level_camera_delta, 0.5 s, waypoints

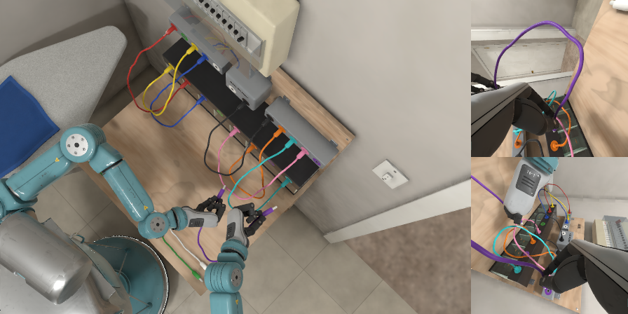R 64 1206 137, 71 62 32, -40 -1 92, 0, tips 15 37 125, 17 53 126, 7 44 69. L -53 1344 196, 35 63 69, -91 6 40, 0, tips 14 -39 125, 16 -55 126, 7 -44 69. Base. Camera 1486, 0 97 24, 100 0 0

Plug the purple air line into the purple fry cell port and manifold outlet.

R567506560499473500500t501509497i501491497m500500500 L574510531499530498500t502492497i502511496m500500500 B500500500
